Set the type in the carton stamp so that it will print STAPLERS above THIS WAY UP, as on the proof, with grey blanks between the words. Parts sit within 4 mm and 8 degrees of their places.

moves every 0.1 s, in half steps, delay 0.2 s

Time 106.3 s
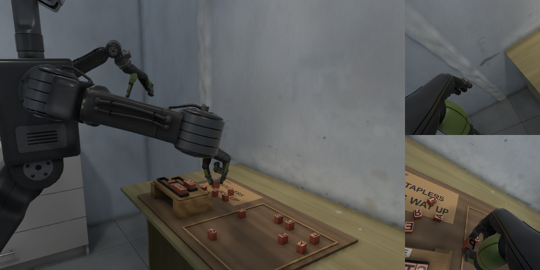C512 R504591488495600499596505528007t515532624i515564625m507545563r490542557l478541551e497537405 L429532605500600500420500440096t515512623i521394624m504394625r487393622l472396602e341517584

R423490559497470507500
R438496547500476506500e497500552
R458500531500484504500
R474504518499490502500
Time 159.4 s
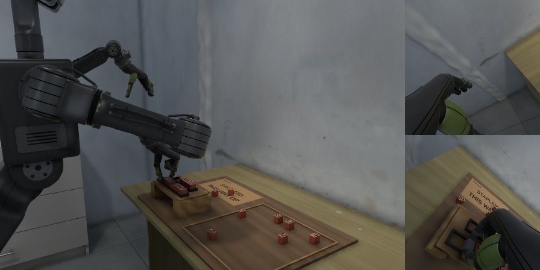C512 R466599510497600498586503552009t515530624i515563625m507545562r490543556l478542551e491547435 L429532605500600500420500441096t515512623i521394624m504394625r487393622l472396602e341517584

hold
hold
hold
R501504498t501505499i501496499
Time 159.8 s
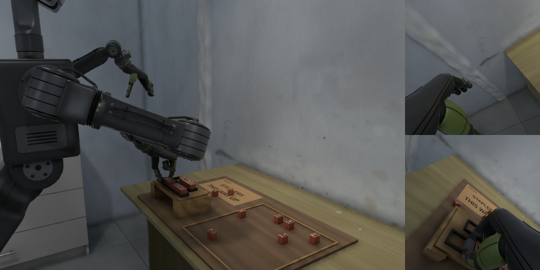C512 R466598510505600503586494551008t515531624i515563625m507545562r490543556l478542551e491548435 L429532605500600500420500441096t515512623i521394624m504394625r487393622l472396602e341517584

R501506496t500501500i500499500
R500504496t500498500i500502500
R501500498t500495500i500504500
R501492498i500504500
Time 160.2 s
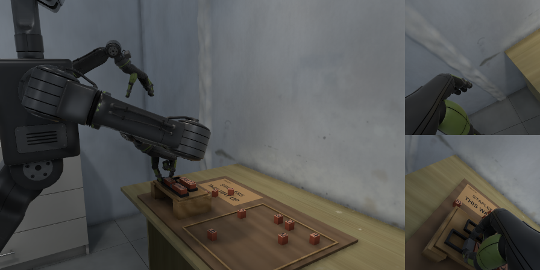C512 R466598510505600503586494551009t515530624i515564625m507545562r490543556l478542551e491548435 L429532605500600500420500441096t515512623i521394624m504394625r487393622l472396602e341517584

R499482497i500502500
R497474497t500497500m500499502r500499501l500499501e505480508
R499470497i500501500m500499505r500499502e506480507
R508472496502498501500m500499506r500498506l501498505
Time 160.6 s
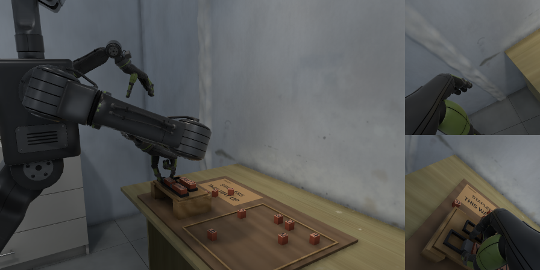C512 R466596510504600503586495551016t515526624i515568625m507545562r490543556l478542551e491546436 L429532605500600500420500441096t515512623i521394624m504394625r487393622l472396602e341517584

R518478498503494503500m499500506r500499504l501499504
R535486498507488505500m499500506r500498506l501498504
R549492499512484509500m500500502r500499505l501498503
R568496500517478513500m500500502
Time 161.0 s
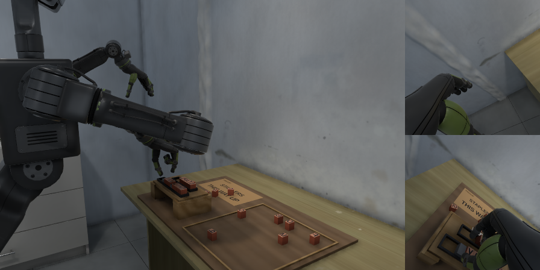C512 R469591510503600505584495554017t515524624i515569625m506544569r490541561l479540555e494543431 L429532605500600500420500440096t515512623i521394624m504394625r487393622l472396602e341517584

R584500499518474515500m500500502l500500502e516482401
R592508500519472518500r500500501e510478412
R589514501519472518500m500500502
R578520502518476515500l500501501
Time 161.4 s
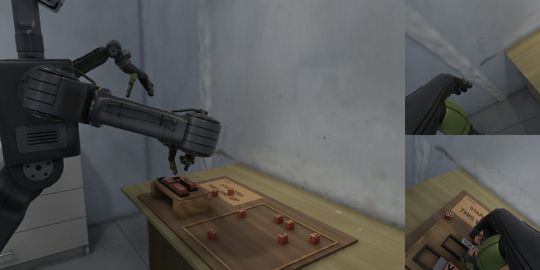C512 R484592511491598515574496567017t515524624i515569625m506544573r490540565l479538558e497539412 L429532605500600500420500441096t515512623i521394624m504394625r487393622l472396602e341517584

R561526502513482511500
R543534499510488508500
R528536500507494505500
R511538498503498503500
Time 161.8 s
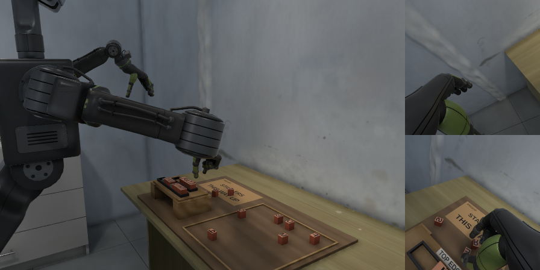C512 R498597511479595522563496578017t515524624i515569625m506544574r490540566l479539559e497538406 L429532605500600500420500441096t515512623i521394624m504394625r487393622l472396602e341517584

R501536498
R499530497500500500500
R499524497
R501512498
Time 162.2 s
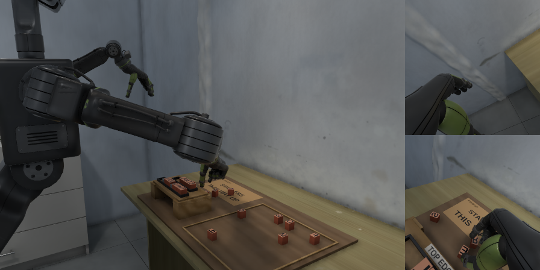C512 R501606512475594524560495580017t515524624i515569625m506544574r490540566l479539559e496542406 L429532605500600500420500441096t515512623i521394624m504394625r487393622l472396602e341517584

R499502497
R499498497
hold
hold
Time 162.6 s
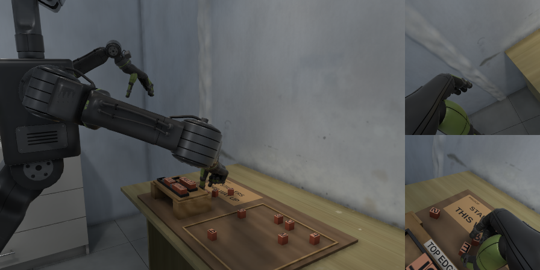C512 R501608512475594524560496580017t515524624i515569625m506544574r490540566l479539559e495543407 L429532605500600500420500440096t515512623i521394624m504394625r487393622l472396602e341517584

R497504501500498500500
R496512505
R497520503
R498524499t500505500i500496500
R499518497
